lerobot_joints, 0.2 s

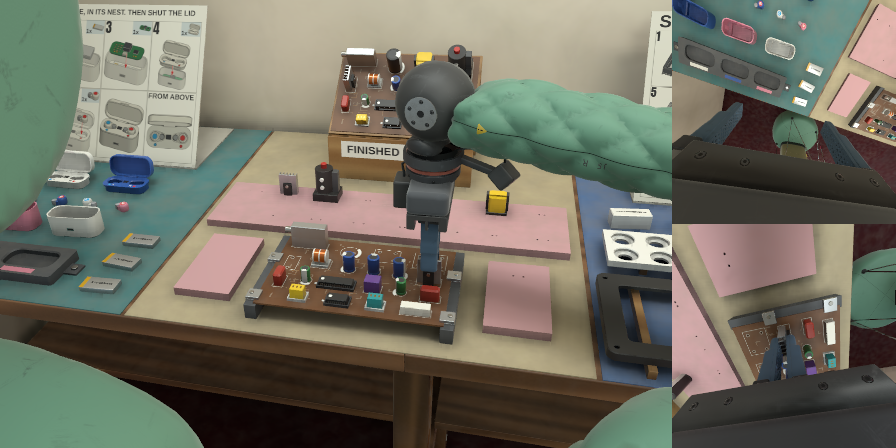R joints 89 57 -84 124 -88 95 -16, 635 -230 883, 0 0 -100, -99 11 0, 9. L joints 92 54 -65 111 102 -115 60, 679 293 1086, 0 0 -100, 0 -100 0, 110. Torso joints 506. Camera -57 -213 1350, 85 12 -52, 12 -99 -4
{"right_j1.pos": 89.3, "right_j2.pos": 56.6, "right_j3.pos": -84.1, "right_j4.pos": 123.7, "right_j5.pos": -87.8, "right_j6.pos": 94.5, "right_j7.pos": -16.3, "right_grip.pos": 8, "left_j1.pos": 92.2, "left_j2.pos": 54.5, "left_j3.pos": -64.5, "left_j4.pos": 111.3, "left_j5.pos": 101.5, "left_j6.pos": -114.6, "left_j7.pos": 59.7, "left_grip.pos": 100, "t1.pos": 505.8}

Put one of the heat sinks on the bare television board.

{"right_j1.pos": 89.2, "right_j2.pos": 56.6, "right_j3.pos": -84.1, "right_j4.pos": 123.7, "right_j5.pos": -87.8, "right_j6.pos": 94.5, "right_j7.pos": -16.3, "right_grip.pos": 22, "left_j1.pos": 92.2, "left_j2.pos": 54.4, "left_j3.pos": -64.5, "left_j4.pos": 111.3, "left_j5.pos": 101.5, "left_j6.pos": -114.6, "left_j7.pos": 59.7, "left_grip.pos": 100, "t1.pos": 505.6}
